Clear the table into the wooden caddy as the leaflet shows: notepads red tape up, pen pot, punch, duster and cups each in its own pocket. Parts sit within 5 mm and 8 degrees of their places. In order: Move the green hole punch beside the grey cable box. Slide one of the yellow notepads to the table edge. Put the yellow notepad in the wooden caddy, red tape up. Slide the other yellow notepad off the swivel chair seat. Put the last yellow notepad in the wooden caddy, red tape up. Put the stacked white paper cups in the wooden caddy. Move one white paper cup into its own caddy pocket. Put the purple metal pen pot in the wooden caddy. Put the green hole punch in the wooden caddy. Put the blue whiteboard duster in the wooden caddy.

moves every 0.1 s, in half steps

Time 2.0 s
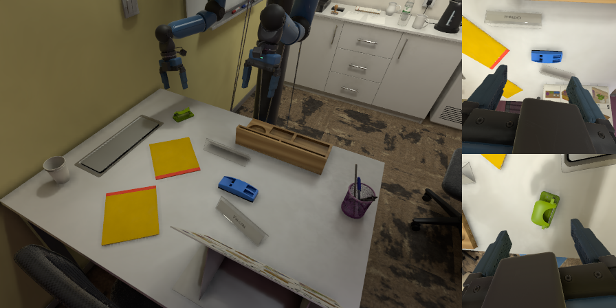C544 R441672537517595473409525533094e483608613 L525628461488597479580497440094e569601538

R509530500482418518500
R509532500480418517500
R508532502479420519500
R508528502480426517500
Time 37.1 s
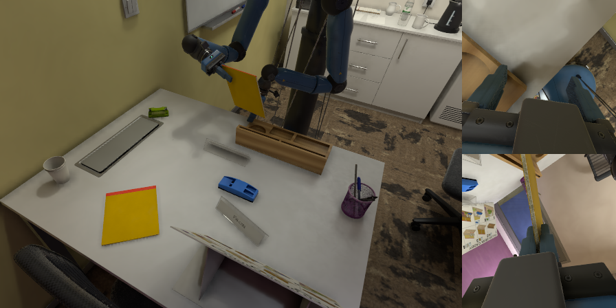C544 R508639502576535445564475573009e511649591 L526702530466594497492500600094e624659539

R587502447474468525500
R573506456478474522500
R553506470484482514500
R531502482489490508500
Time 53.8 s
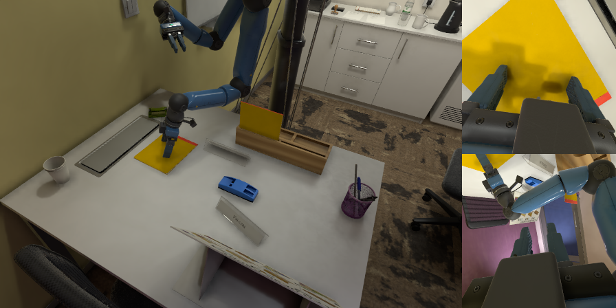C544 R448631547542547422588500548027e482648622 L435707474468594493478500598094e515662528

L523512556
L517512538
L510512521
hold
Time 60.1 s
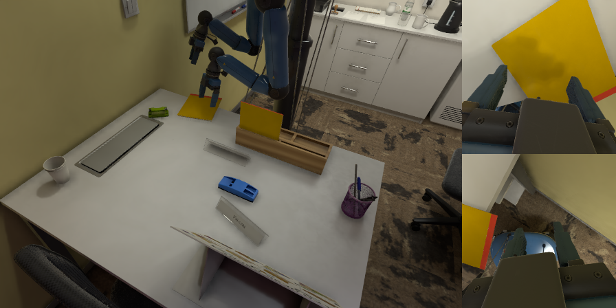C544 R452677616468594490471500596045e536663642 L477696547480597484439500580094e556660524

B464510551
B460510557
B456510563
B452511569
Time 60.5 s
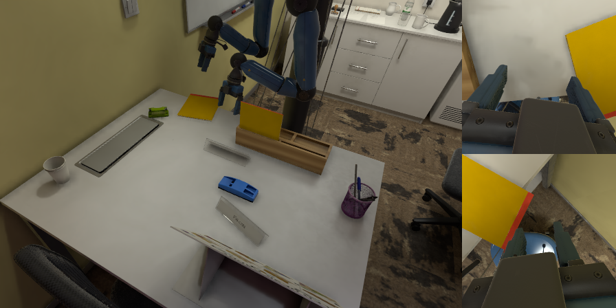C544 R468677594470594484454500589045e545663636 L505696531483597481426500567094e586660522

B449512573
B447512576
B446512578
B445513579
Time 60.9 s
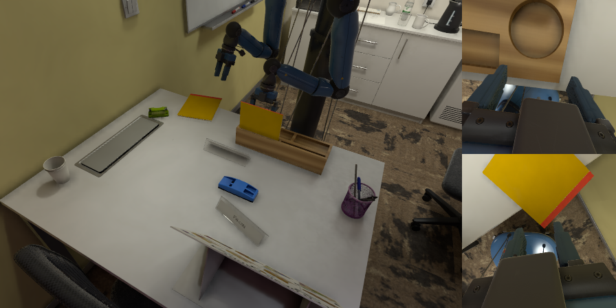C544 R494676571474594478434500575045e558663630 L545696518488597477412500547094e624660529

B445513579
B446512577
B447512575
B450512572
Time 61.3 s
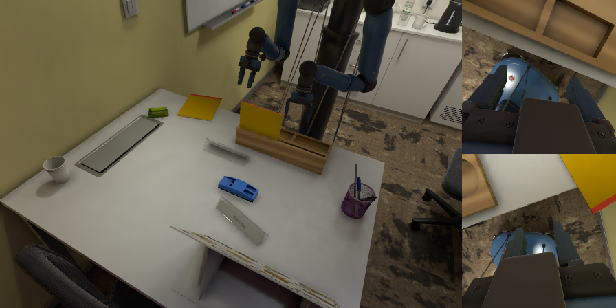C544 R524676554480594472418500558045e573663627 L587696515493597475403500525094e661660545

B453511568
B457510563
B461510556
B466509549
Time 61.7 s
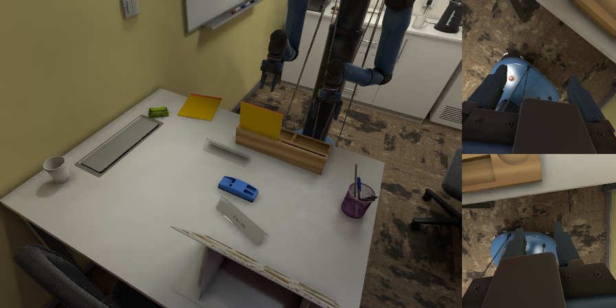C544 R550676547486594469409500541045e585663627 L619696520498597474400500507094e688660564

B471508541
B477506533
B483505525
B490503516
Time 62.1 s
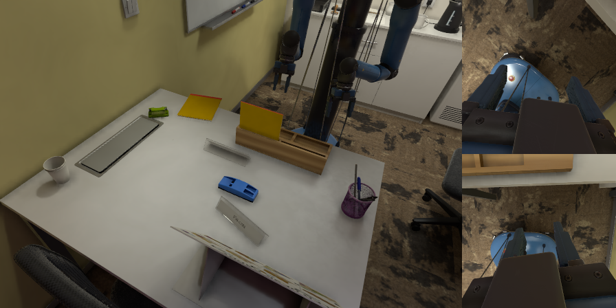C544 R564676545489594468405500532045e592663629 L635696525501596474400500497094e701660577

hold
hold
hold
hold
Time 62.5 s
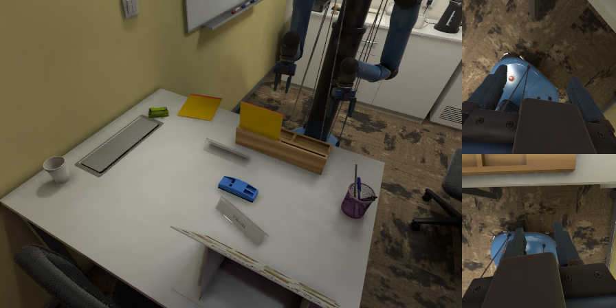C544 R564677545489594468405500532045e592663629 L635696525501597474400500497094e702660578

hold
hold
hold
hold
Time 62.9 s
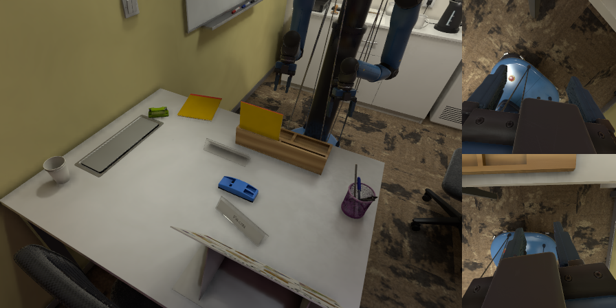C544 R564676545489594468405500532045e592663629 L635696525501597474400500497094e702660578

R491512500499502493500
R481528502497504483500
R466552505495508470500
R452570507493514461500
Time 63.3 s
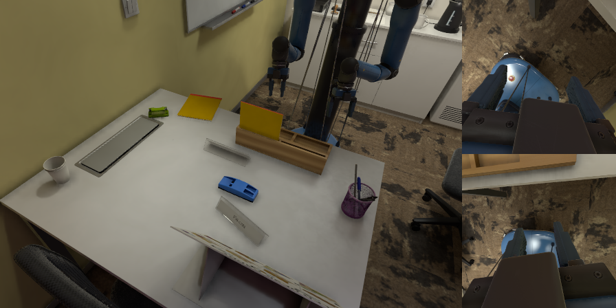C544 R560683545500594466407513535045e593663629 L635696525501597474400500497094e702660578

R444578510488520456500
R441580515482526455500
R445574522476532459500
R447566525471538463500
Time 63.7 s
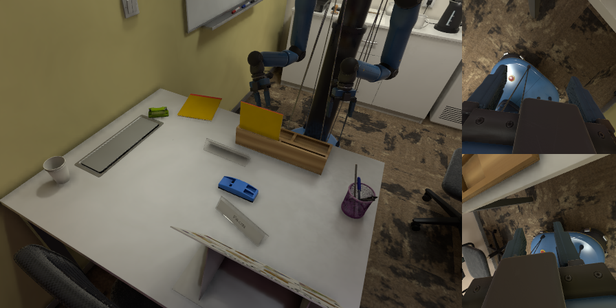C544 R547700549524584451426548547045e595663627 L635696525501597474400500497094e702660578

R445554526470540467500
R442538522470542471500
R441520515469542478500
R438504512466540483500
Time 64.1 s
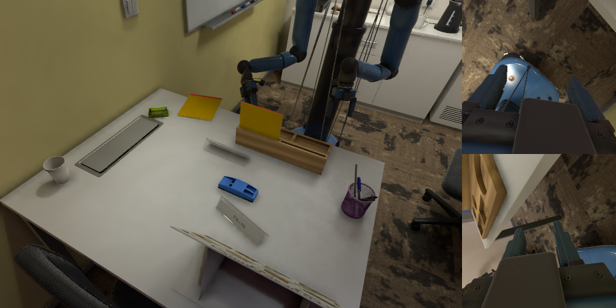C544 R534709554521563425456575550045e597663625 L635696525501597474400500497094e702660578

R437490511465542489500
R435482510464544491500
R434482516465542494500
R430486528467544495500
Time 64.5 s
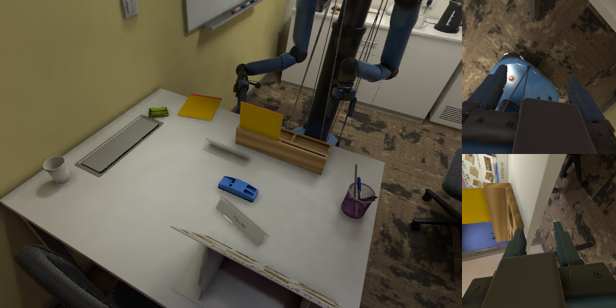C544 R517706557494535407479591536045e597663624 L635696525501597474400500497094e702660578

R430494541468546493500
R430500550470546492500
R429506558472548493500
R429510567471548495500
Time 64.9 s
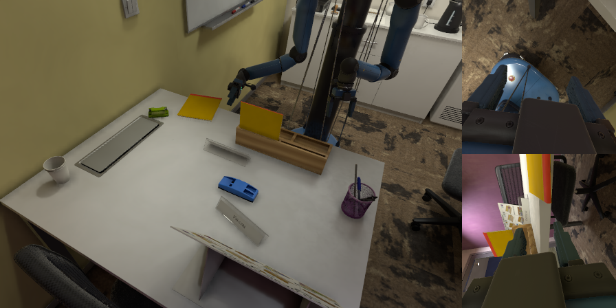C544 R502706570461514409494598518045e597663622 L635696525501597474400500497094e702660578

R433510567471546495500
R437510563475542496500
R454510547481530497500
R473506527487518498500
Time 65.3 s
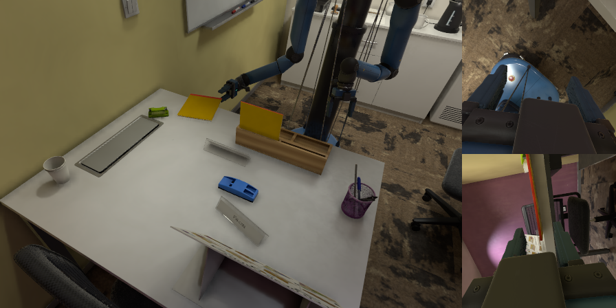C544 R490709582438501421500600501045e592663622 L635696525501597474400500497094e702660578

R489502513
R498498504500502500500
hold
hold
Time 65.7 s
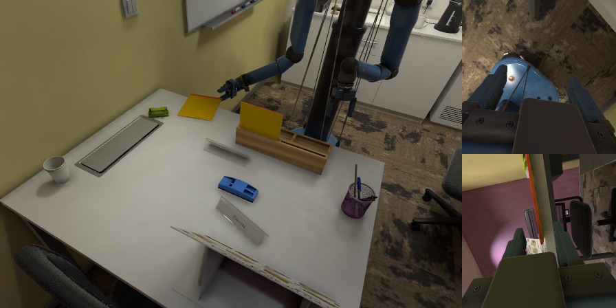C544 R489709583436500423500600500045e592663622 L635696525501597474400500497094e702660578

R501500498
hold
R501500498
R502500496
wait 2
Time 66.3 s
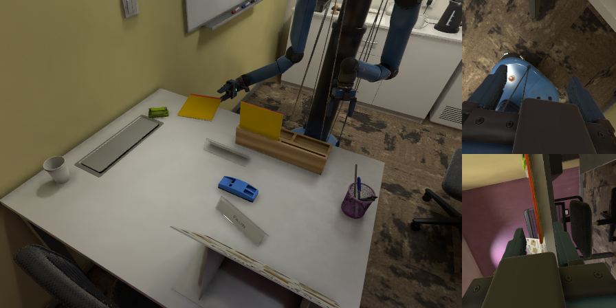C544 R489709583436500423500600500045e592663622 L635696525501597474400500497094e702660578

hold
R492498494500502500500
R484498483
R474500471498502499500
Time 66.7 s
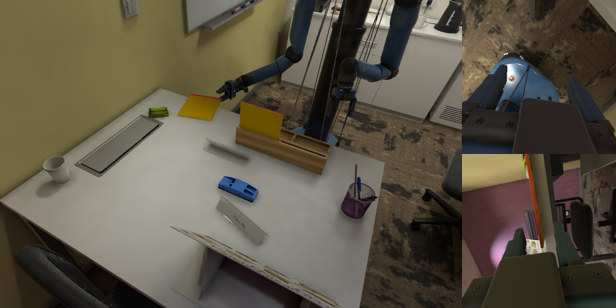C544 R487709580436500423500600500045e591663622 L635696525501597474400500497094e702660578

R467500463
R466500461500502500500
R467498463
R476498472
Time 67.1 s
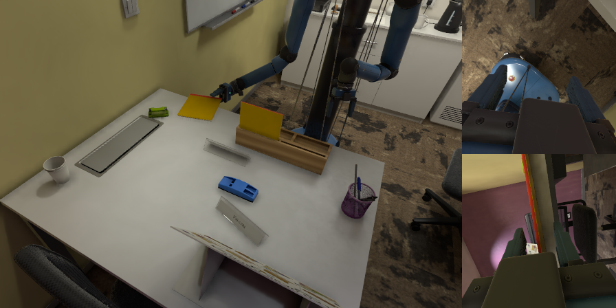C544 R480709573435500424500600499045e583663622 L635696525501597474400500497094e702660578

R487500482
R496500491
hold
hold
R499500502
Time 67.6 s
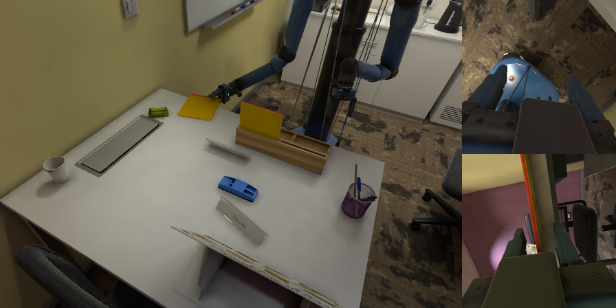C544 R478708570435500424500600500045e581663621 L635696525501597474400500497094e702660578

R499500502500500500460
R500500500500500500460
R500500500500500500460
hold
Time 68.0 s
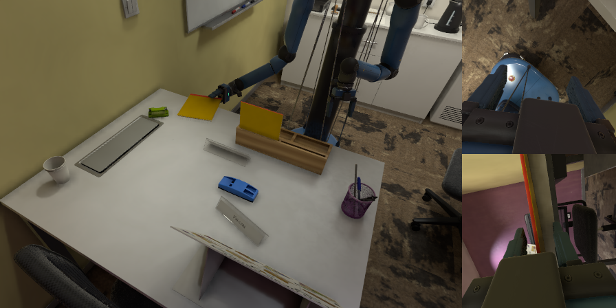C544 R478709570435500424500600500035e581662621 L635696525501597474400500497094e702660578

R500498500500500500465
hold
hold
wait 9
R499500502
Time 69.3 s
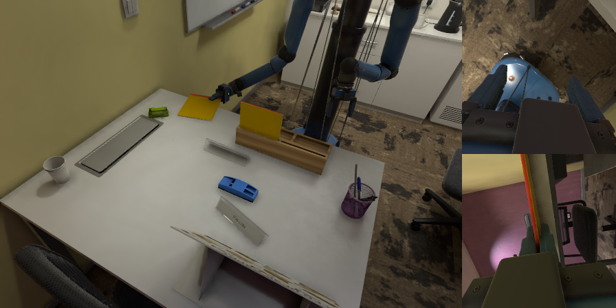C544 R478708570435500424500600500009e581663621 L635696525501597474400500497094e702660578

hold
hold
hold
R500490500
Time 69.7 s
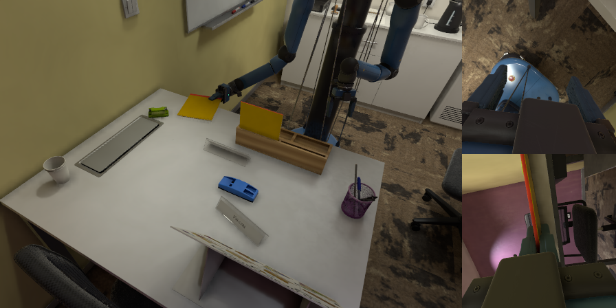C544 R478708570435500424500600500009e581662621 L635696525501597474400500497094e702660578

R500478500
R495456493502496505500
R488432483505492512500
R479410470509488518500
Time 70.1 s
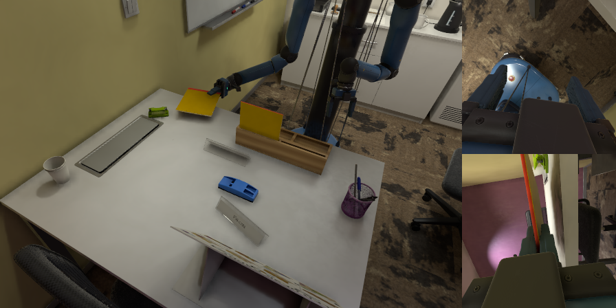C544 R476697568438500422495600503009e584663622 L635696525501597474400500497094e702660578

R473396460513486524500
R469390455513484527500
R469390455513482527500
R470392458511482528500
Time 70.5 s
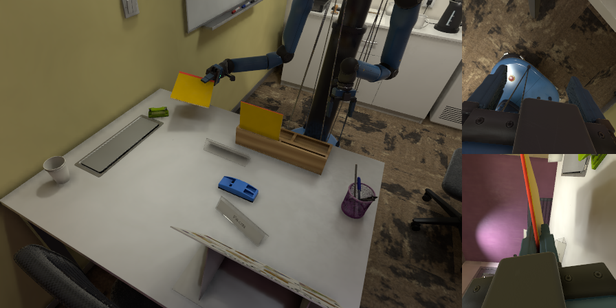C544 R470676559447498415477597512009e578662621 L635696525501597474400500497094e702660578

R470390458511482528500
R470390456510484530500
R470392456510484530500
R473392455512484530500
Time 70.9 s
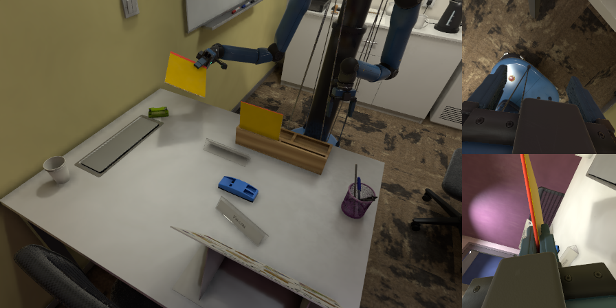C544 R462649548462495408452586516009e565659618 L635696525501597474400500497094e702660578

R475392452513484533500
R476394450513482536500
R478396449513482536500
R481396448514482538500
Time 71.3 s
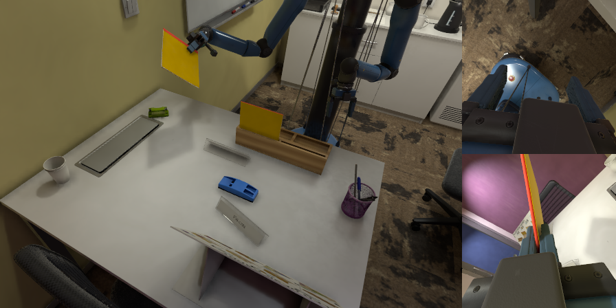C544 R457625536476498403428568516009e547652612 L635696525501597474400500497094e702660578

R484398447514482538500
R493406443514480538500
R502418438517478538500
R514434436518476536500
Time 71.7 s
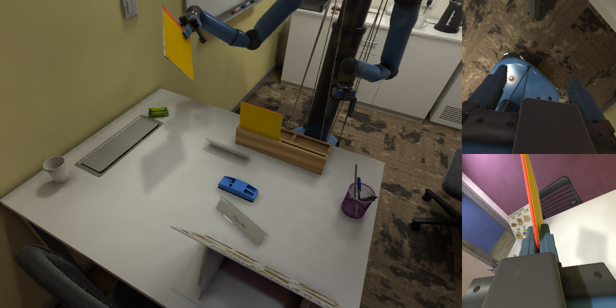C544 R455606523492506401409541510009e530638604 L635696525501597474400500497094e702660578

R528450431517476533500
R544470426519474529500
R558486424520470528500
R571504421522468524500
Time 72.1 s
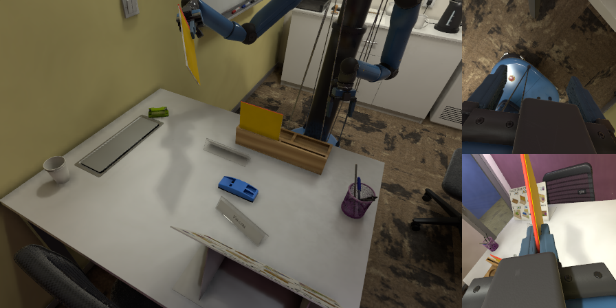C544 R466601506511522403402520493009e524627594 L635696525501597474400500497094e702660578

R579516418522468522500
R585522419522466522500
R588526423523466521500
R589532428521466520500
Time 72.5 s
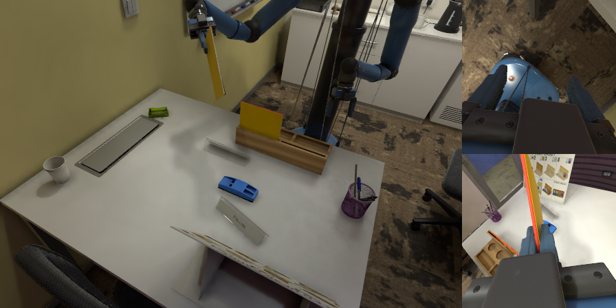C544 R482606490528540413404508473009e525620580 L635696525501597474400500497094e702660578

R591536434521464521500
R592540441521464521500
R594544446521464521500
R595548453521464521500
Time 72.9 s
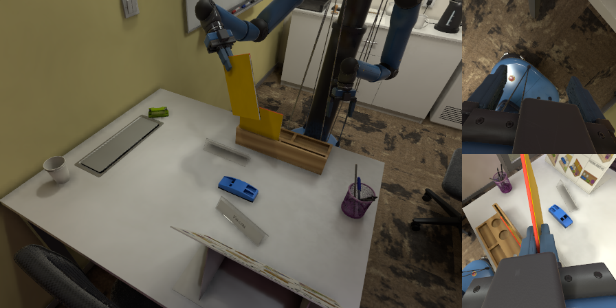C544 R506617475543562434417499445009e531613567 L635696525501597474400500497094e702660578

R597550459520464523500
R598554464519464521500
R598556469519462521500
R597556470520462519500
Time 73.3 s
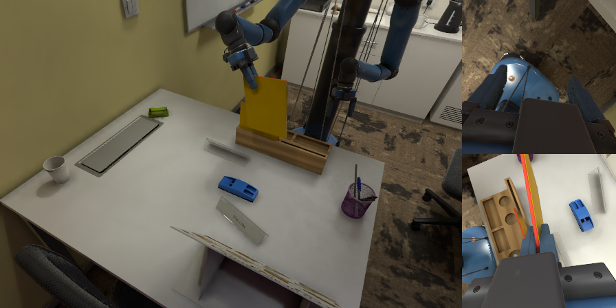C544 R528629467547578459437497422009e542609555 L635696525501597474400500497094e702660578

R592552472519464516500
R568538480513472511500
R542524487508484506500
R518510496503492504500
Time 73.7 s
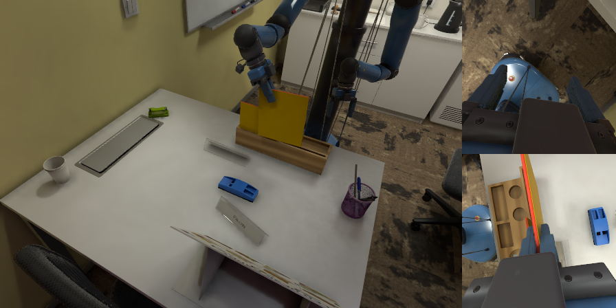C544 R541637462547585475452501412009e550603547 L635696525501597474400500497094e702660578

R504500500
hold
hold
R510500498501502498500
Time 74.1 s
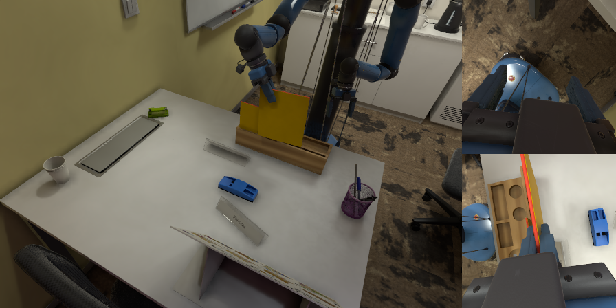C544 R541637462547585475453500412009e550603547 L635696525501597474400500497094e702660578

R521500497
R540502495
R555506494
R562508493
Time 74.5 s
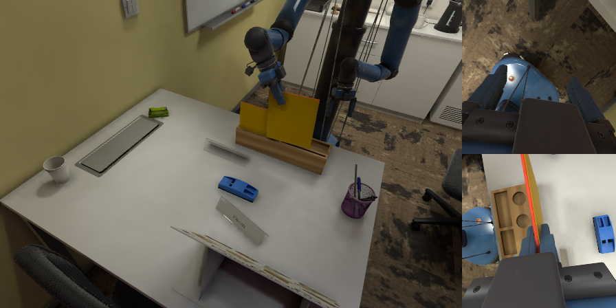C544 R551639461547585475452501412009e555607546 L635696525501597474400500497094e702660578

R564506492
R563506494
R559506494
R545504495
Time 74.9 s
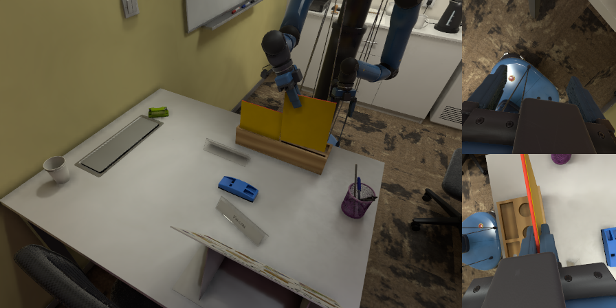C544 R563640459547585475452501412009e562613546 L635696525501597474400500497094e702660578

R526504497
R512500499
hold
hold
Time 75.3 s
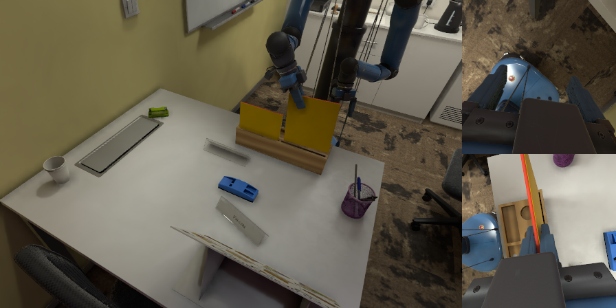C544 R567641459547584475452501412009e564614546 L635696525501597474400500497094e702660578

hold
R500500500
R498500499
R498504499
R498508499500500500500
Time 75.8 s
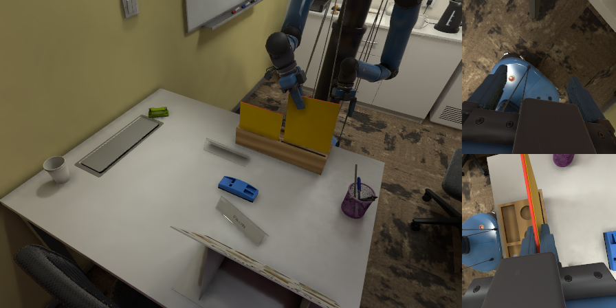C544 R567641459547584475452501412009e564614546 L635696525501597474400500497094e702660578

R498512499
R498514499
R496512503
R494508504
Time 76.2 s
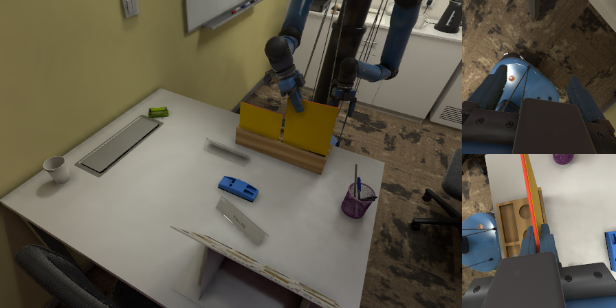C544 R566644459547585475452501412009e564614546 L635696525501597474400500497094e702660578

R491504504
R493504505502500501500
R501506503502500505500
R508510497503500508500
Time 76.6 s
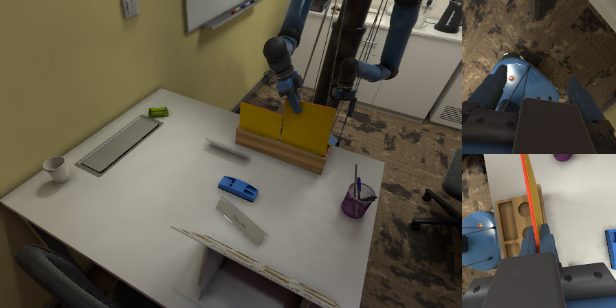C544 R565646459546585476452501412009e564615547 L635696525501597474400500497094e702660578

R512512495505500507500
R510510494504500506500
R508506497
R505502498501500503500
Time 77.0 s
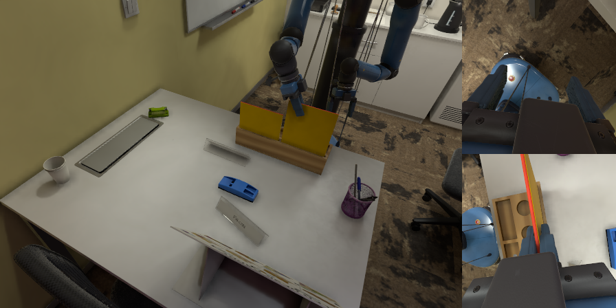C544 R567648458542588478452501412009e566614546 L635696525501597474400500497094e702660578

hold
hold
hold
R500504500
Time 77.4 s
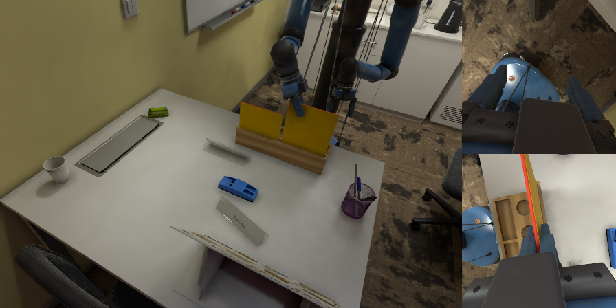C544 R568648458541588478452501412009e566614545 L635696525501597474400500497094e702660578

R500510500
R499520502
R499532502
R502542501
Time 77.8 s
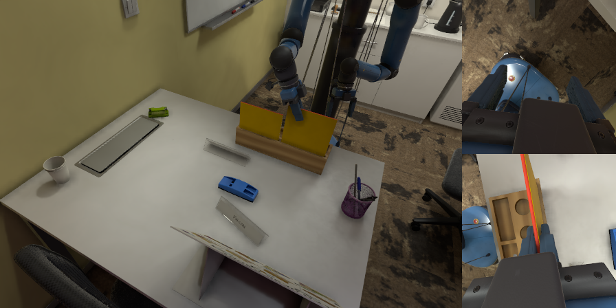C544 R568653458541588478452501412009e566615546 L635696525501597474400500497094e702660578

R502544501
R500540500
R500534500
R500524500
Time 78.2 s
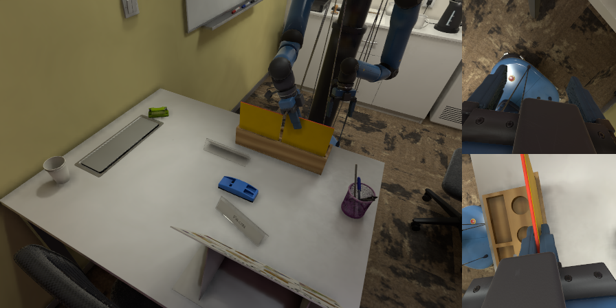C544 R568663458542588478452501412009e567617547 L635696525501597474400500497094e702660578

R500514500
hold
hold
R502500501500500500517
hold
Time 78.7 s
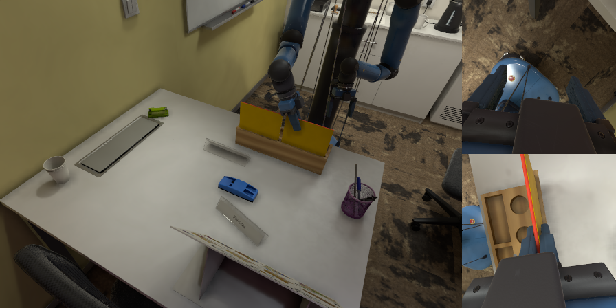C544 R568664458541588478452501412009e567617547 L635696525501597474400500497094e702660578

hold
R500500500
hold
hold
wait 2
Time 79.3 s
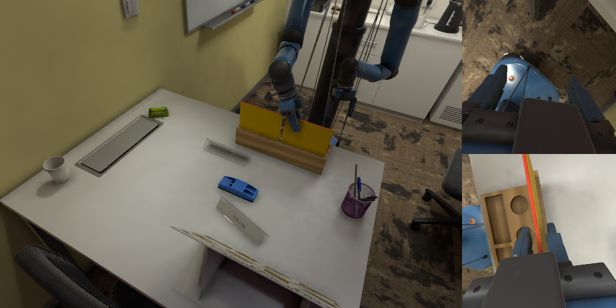C544 R568665458541588478452501412026e567617547 L635696525501597474400500497094e702660578

R496490503
R491476504
R482458509
R475442514
